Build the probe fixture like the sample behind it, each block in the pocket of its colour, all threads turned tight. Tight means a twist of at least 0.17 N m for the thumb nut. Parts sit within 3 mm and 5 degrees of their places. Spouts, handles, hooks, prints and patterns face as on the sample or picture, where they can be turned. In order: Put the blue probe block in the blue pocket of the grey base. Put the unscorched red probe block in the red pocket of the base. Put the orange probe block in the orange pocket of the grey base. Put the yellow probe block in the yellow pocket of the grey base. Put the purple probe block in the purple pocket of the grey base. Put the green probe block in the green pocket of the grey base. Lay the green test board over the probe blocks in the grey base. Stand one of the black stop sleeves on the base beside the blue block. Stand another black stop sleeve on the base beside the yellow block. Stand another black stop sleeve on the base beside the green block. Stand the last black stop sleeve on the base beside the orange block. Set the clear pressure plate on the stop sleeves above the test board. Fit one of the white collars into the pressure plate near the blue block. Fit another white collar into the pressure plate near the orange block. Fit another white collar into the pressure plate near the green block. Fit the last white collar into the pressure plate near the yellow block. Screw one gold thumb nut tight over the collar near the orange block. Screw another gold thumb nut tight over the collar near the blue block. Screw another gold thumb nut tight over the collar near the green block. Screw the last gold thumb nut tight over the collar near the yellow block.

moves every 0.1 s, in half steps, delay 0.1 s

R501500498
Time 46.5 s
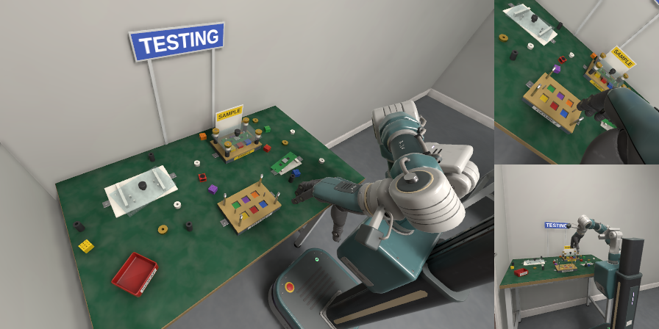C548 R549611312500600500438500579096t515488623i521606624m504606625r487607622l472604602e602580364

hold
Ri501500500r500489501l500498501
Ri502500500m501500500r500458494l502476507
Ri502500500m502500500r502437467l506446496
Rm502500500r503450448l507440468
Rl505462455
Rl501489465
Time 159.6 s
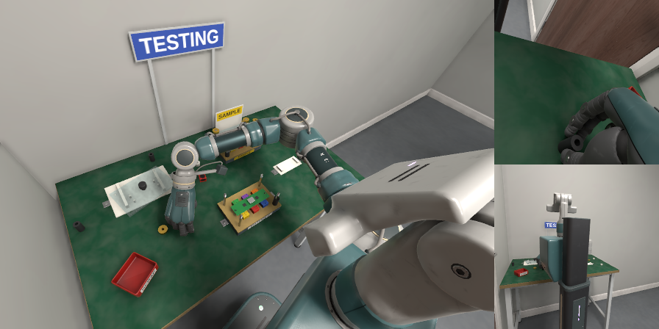C548 R473664330501600500498500400013t516532625i524559625m507560626r490540567l478539560e545601378

Rt500504499i500499500m500499500r500500499
R499496497t501510498i499499499m500497499r500500498l501500499
R502484497t502511498i499498499m500496499r500500497l501500497
R508466498t501510497i499496498r500500497
R523450499t501510497i499494498m499494498r500500497l501500497
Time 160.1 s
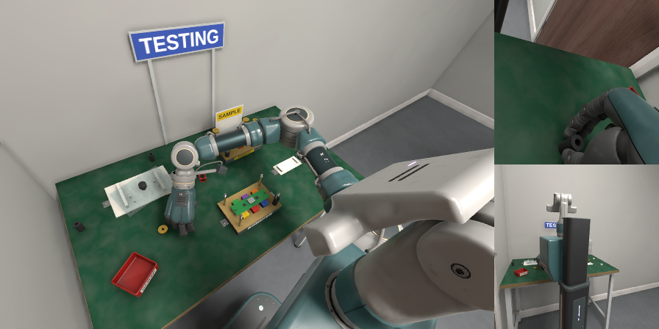C548 R473664330501600500498500400011t515533624i524558626m507560625r490540565l479539559e545600378

R539440499t501511496m499493497r500500497l501500497e541468509
R558436498i499494498r500500497e556466511
R573434500r500500497l500500498e574468512
R582440500r500501497l500500498e582474509
R587446501t501513496i498493497l500500498
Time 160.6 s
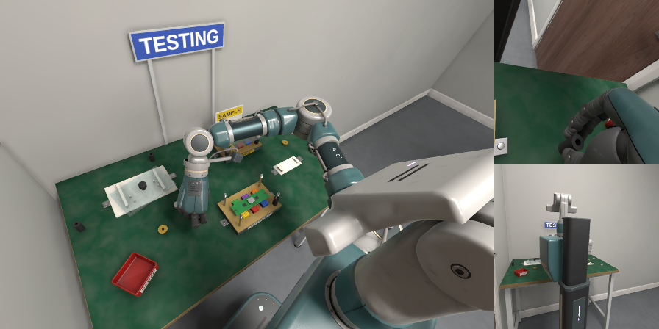C548 R482650330501600500498500400010t515533624i524557625m506560625r490540561l479539555e557593380

R588454499t502515496m500493497r500501498l500501498
R585460500t502516495i498492497m500492496r500501498
R576472499
R562482500r499501499l500501499
R539500499r499501499
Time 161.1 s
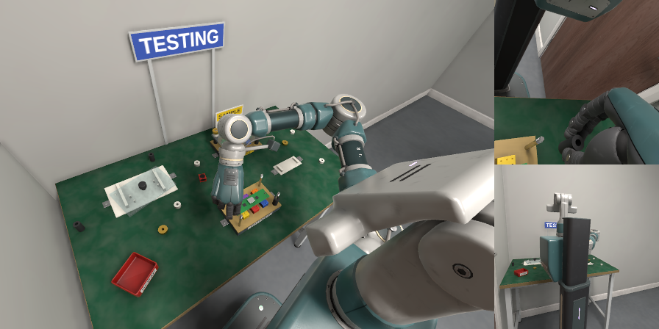C548 R505637331500600500498500400010t515534624i523557625m506559625r490541557l479540552e578590380

R520514497t501511497i499495498m499495498l500501499
R506516497r500502499
hold
hold
hold
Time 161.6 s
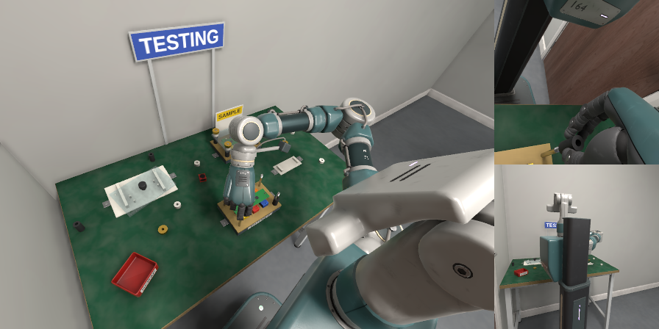C548 R511639331501600499498499400010t515533624i523557625m506560625r490543556l478541551e584592380

R501502498
R502506497499500497500e504496500
R502510497
R500510496
R499508497
R499508497
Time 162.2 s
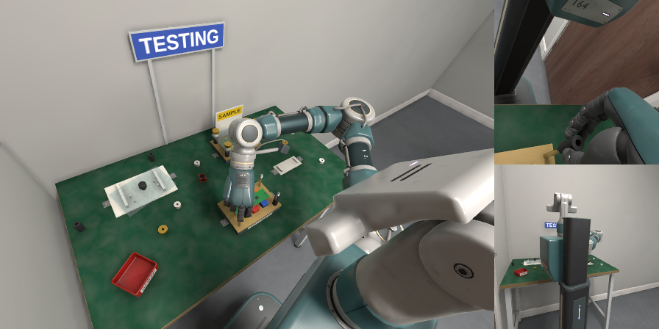C548 R511641331502600499498499400010t515533624i523557625m506560625r490543556l478541551e584591380

R499508497
R501508498
R501508498
R501510498
R500510496
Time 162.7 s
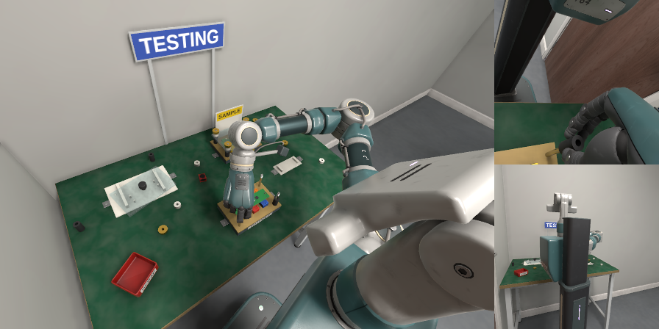C548 R511643331502600499498499400010t515533624i523557625m506560625r490543556l478541551e584592380

R500510496
R499508497
R499508497
R499508497t500512496i499494498m500494497
R499498497t500511497m500494498
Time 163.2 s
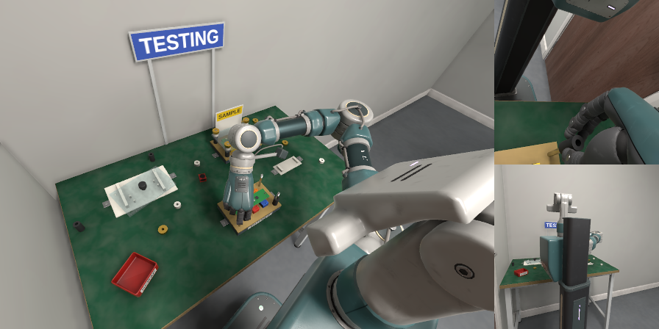C548 R511645331502600499498499400010t515533624i523557625m506559625r490543556l478541551e583593380

hold
hold
hold
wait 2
R501500498
hold
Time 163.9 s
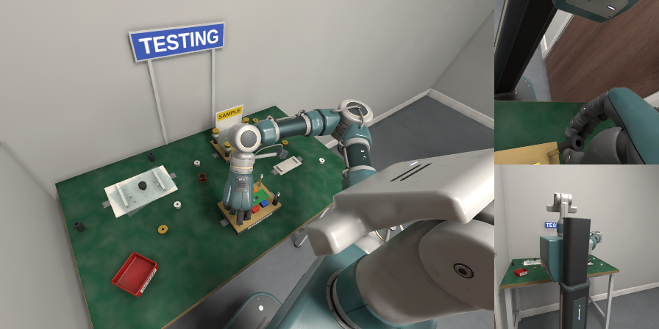C548 R511645331502600499498499400010t514533624i523556625m506559625r490543556l478541551e583593380

R501502498
R502504497
R499506497
R499504497
hold
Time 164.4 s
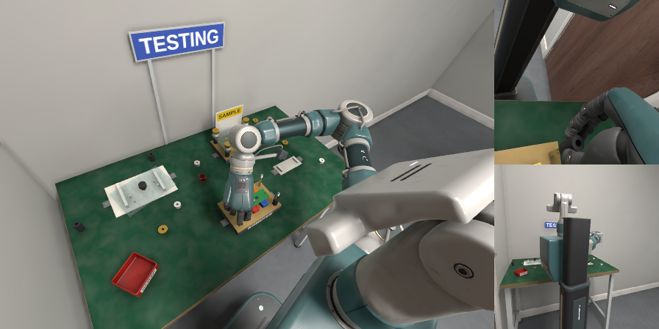C548 R511646331502600499498499400010t514533624i523556625m506559625r490543556l478541551e584594380

hold
R502510497
R501520498
R501532498
R499536497
R499536497
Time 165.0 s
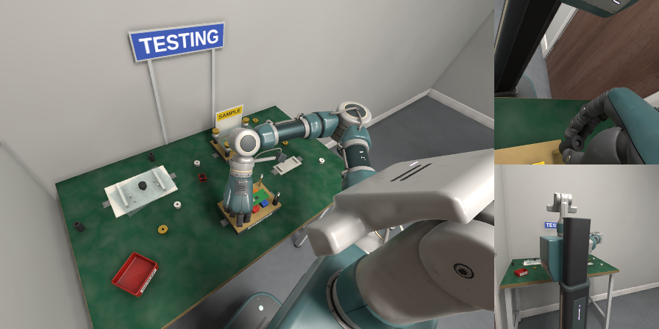C548 R512649331502600499498499400010t514533624i523556625m506559625r490543556l478541551e583595380

R499532497
R501524498
R501516498
R499508497
Rt502512497i499496499m500494497
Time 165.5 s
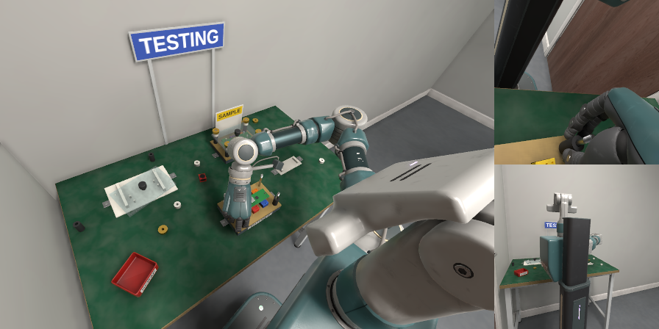C548 R512657331502600499498499400010t514533624i523556625m506559625r490543556l478541551e583599380

hold
hold
R501498498500498500500t500506498i500497499m500497499
Rt499500500i500499500m500500501
R499498497t499499500i500501500m500501500
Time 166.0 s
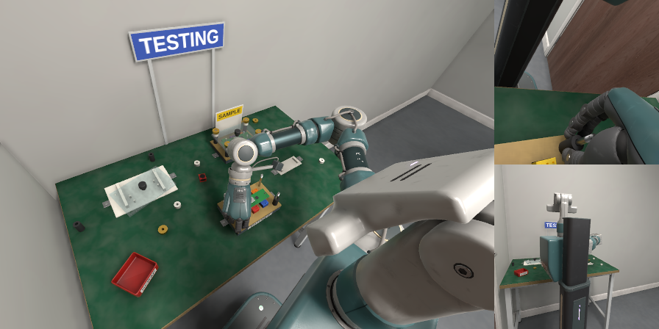C548 R512657331502600499498499400010t515533625i523557625m506560625r490543556l478541551e583599380

Rt500498500i500502500m500501500
R499498497t500498499i500502499m500502499
R499494497t500497500i500503500m500503500
R499472497t500493500i500510500m500508500r500498504l500499503e501482498
R499448497t501494500m500506500r500499503
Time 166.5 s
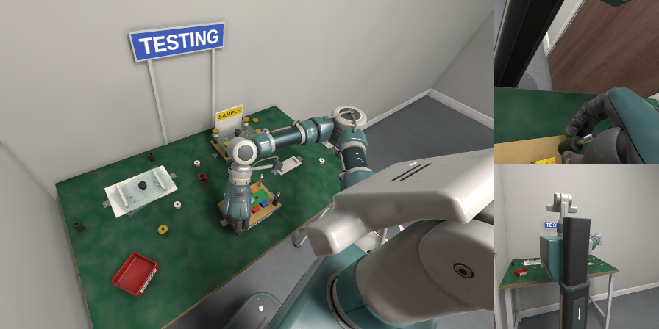C548 R511657331502600499499499400016t514530624i524560625m506563625r490543556l478541551e583599380

R497430498502506501500m500504500r500498507l501498506
R489428496500514500500r500499504l501499504
R461444496500526500500r500500504l500500502
R430466495500534500500r500500502l500500502
R404486495500538500500r500500502e442480504
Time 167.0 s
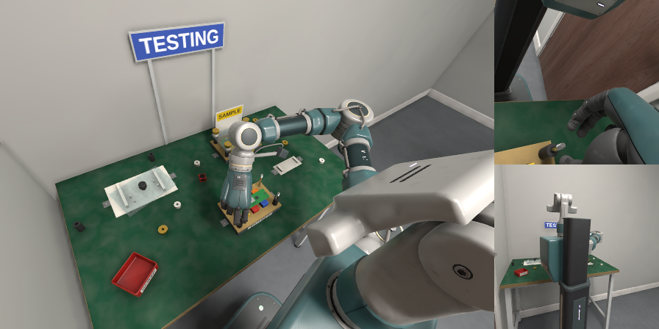C548 R508642331502600499489499401030t515524624i524569625m506569625r490541563l478540557e583593380

R396498494500538500500l501499502
R394506493502538501500r500500501
R395510491502538501500r500499501
R395512491501538503500l500500501e426488493
R394514493501538503500r500499501
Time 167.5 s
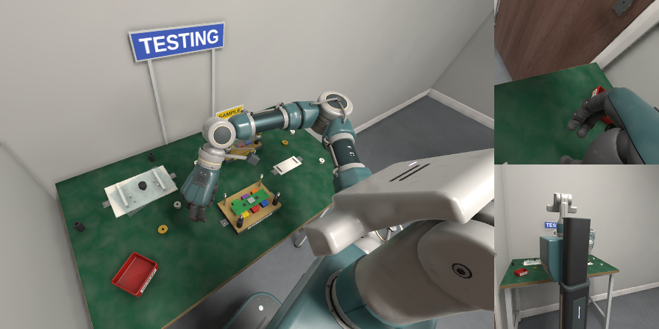C548 R483641330502600499458500409030t515524624i524569625m506569625r490541565l479539559e565589380

R394514493501538503500
R394516493502538501500
R394516493502538501500e421486477
R396516494502538501500e420484471
R396514494501538503500e420484467
